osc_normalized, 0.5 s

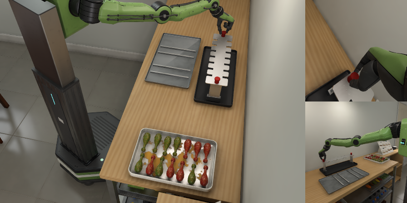R 693 -524 163, -4 -7 -100, 82 -57 1, 11, tips 15 28 124, 15 63 126, 7 45 63, -10 43 56. Base. Camera -683 -1171 1200, 51 44 -74, 65 -76 -1

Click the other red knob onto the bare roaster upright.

[0.014, -0.010, 0.009, 0.007, 0.000, 0.014, 0.69, -0.016, -0.234, 0.089, -0.044, 0.237, 0.108, 0.000, 0.000, 0.000, 0.000, 0.000, 0.000, 0.000, 0.000, 0.000]
